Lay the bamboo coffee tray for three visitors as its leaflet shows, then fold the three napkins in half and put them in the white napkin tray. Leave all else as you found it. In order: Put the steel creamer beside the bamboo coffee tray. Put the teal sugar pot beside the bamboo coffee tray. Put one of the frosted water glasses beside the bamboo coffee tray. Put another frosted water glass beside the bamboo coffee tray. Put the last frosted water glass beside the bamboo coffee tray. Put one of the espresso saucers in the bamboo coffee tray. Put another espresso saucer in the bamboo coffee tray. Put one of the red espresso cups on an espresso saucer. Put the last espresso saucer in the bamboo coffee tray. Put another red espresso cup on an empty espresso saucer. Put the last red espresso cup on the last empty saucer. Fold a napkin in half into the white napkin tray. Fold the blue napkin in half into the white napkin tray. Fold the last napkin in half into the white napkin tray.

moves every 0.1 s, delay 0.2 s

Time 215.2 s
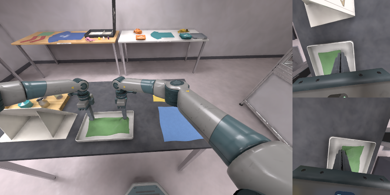C546 R461666360501597475506474403002e533583336 L403666357501597475494526597002e365563307

L501498499
hold
hold
hold
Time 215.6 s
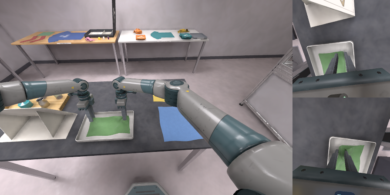C546 R461666360502597474506474404026e533583336 L403666357502597474494526596026e365563307

R501494500 L501493500
R501487501 L501487501
R502478502 L502478503
R504472503501500500500 L503472503501500500500
R507468503505500501500 L507468503505500500500e495480496
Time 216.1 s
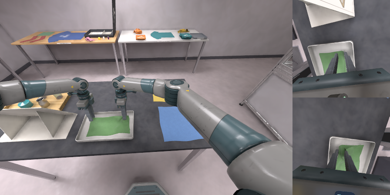C546 R461664360502597474506474404026e533582336 L403664357502597474494526596026e364562307

R511466503510500501500 L510465503510500501500e490478491
R514465502513500501500 L513464502513500501500e487477488
R515465501514500501500 L515465501514500501500
R515467500514500501500 L514467501514500501500
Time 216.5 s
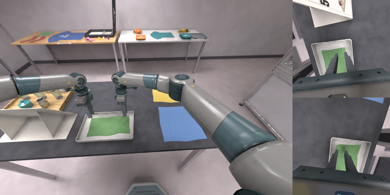C546 R463655362501598480506480402026e538577339 L405655358501598480494520598026e363557305

R513470501512500501500 L513470501513500500500
R511476500510500501500 L511475501510500500500
R508481500507500500500 L509481500507500500500
R506488499 L506488500
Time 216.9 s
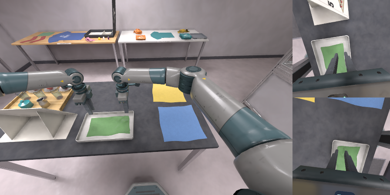C546 R467646362500600495506495400026e547569342 L409646359500600495494505600026e358551300

R504493499502500500500 L503494499502500500500
R502497499 L502497499
hold
hold
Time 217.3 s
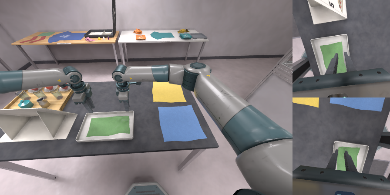C546 R468642362500600500506500400026e551565343 L410642359500600500494500600026e356549298

R501499499
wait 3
R501502496500500500494
R500506492
R499511488500500500494
R499514485
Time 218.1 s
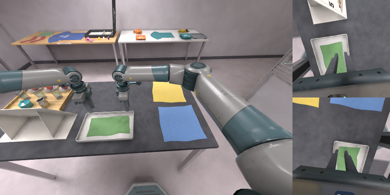C546 R468642362500600500506500400020e551565343 L410642359500600500494500600026e356549298

R498517482500500500495
R498520479
R497523477500500500497
R497524475
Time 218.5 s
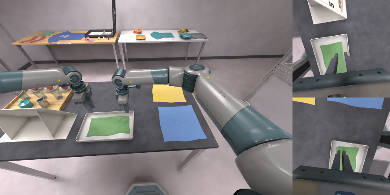C546 R467646359500600500506500400008e551568342 L410642359500600500494500600026e356549298

R497525475
R497526475
R498526479
R498525483
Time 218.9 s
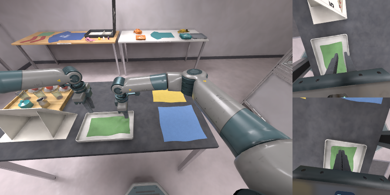C546 R466654352500600500506500400001e550573342 L410642359500600500494500600026e356549298

R499524488
R500521493
R501519496
R501516498
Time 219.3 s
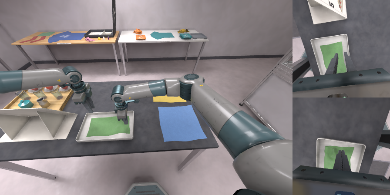C546 R465662346500600500506500400001e549578340 L410642359500600500494500600026e356549298

R501512499
R501508499
R501504499
hold
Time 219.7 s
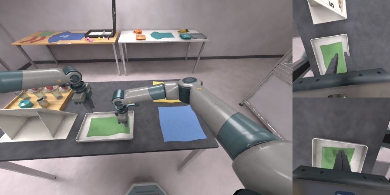C546 R465668345500600500506500400001e548581339 L410642359500600500494500600026e356549298

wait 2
R501500498
R501500496
R501500494
R501500493
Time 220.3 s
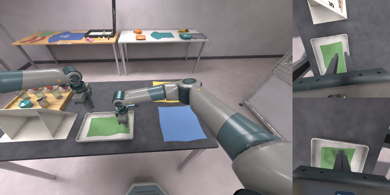C546 R465669345500600500506500400001e548582339 L410642359500600500494500600026e356549298

R500500493
R500500493
R500500493
R500500493
